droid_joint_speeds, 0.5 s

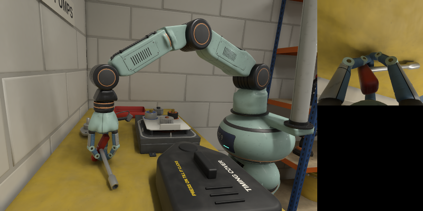R joints -17 57 59 -2 57 -72, 617 198 877, 1 0 -100, 0 100 0, 0, tips 0 -5 144, 10 1 146, -7 5 145. Torso joints 296. Base. Camera 555 743 1161, -19 -96 -21, -98 18 5

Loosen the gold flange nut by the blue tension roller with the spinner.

[0.01, 0.02, -0.01, 0.00, -0.01, -0.01, 1.00, 0.000, -0.008, 0.005, 0.012, 0.006, 0.006, -0.010, 0.006, 0.006, 0.000, 0.000, 0.000, 0.000]
